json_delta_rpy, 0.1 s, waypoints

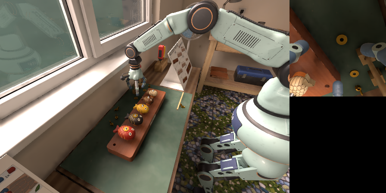R 621 -24 96, -1 -3 -100, 50 -87 2, 82, tips 0 -55 147, 40 23 146, -40 23 146. Base. Camera 295 598 592, 31 -71 -63, -92 -39 -1

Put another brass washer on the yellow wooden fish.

{"arm": {"position": {"x": 0.9, "y": -1.9, "z": -1.8}, "rotation": {"roll": 0.2, "pitch": 0.0, "yaw": 0.0}, "grip": 0.38, "thumb": {"thumb_x": 0.0, "thumb_y": 12.9, "thumb_z": -2.4}, "index": {"index_x": -14.8, "index_y": -8.2, "index_z": -13.7}, "middle": {"middle_x": 14.7, "middle_y": -8.2, "middle_z": -13.7}}, "base": {"forward": 0.0, "left": 0.1, "turn_left": 0.0}}
